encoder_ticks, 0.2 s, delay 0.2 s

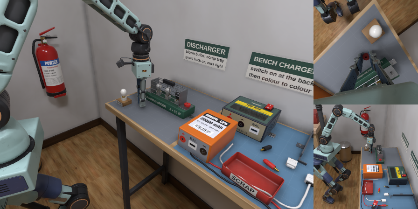R joints -12 25 8 100 -4 55 25, 495 153 25, 0 0 -100, 5 100 0, 23. Torso joints 241. Base. Camera 271 -541 417, 34 80 -49, 92 -38 3
1914,2338,2142,3183,1998,2677,2331,23,241,0,0,2048

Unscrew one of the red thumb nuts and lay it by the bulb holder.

1914,2337,2142,3183,1998,2678,2331,36,241,0,0,2048
